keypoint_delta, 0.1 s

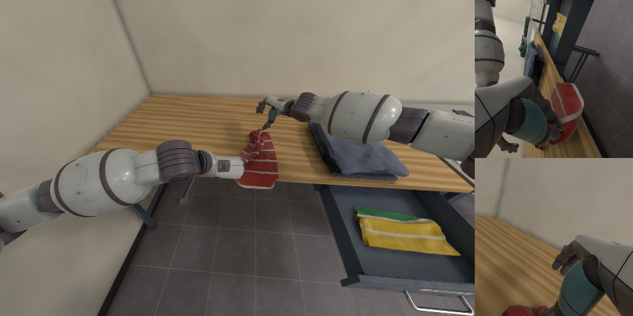R 127 426 708, -35 88 31, -21 -39 89, 80, tips 22 8 153, 30 109 155, 6 109 155. L -26 446 388, -1 74 67, -100 0 -1, 0, tips 19 -52 154, 29 -65 155, 5 -64 155. Base. Head 5 45. Camera 1329, 0 71 71, 100 0 0

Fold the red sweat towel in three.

R498495499504503498505500506t500500500i500500500m500500500 L500500500t506468486i499522490m501510494 B500500500
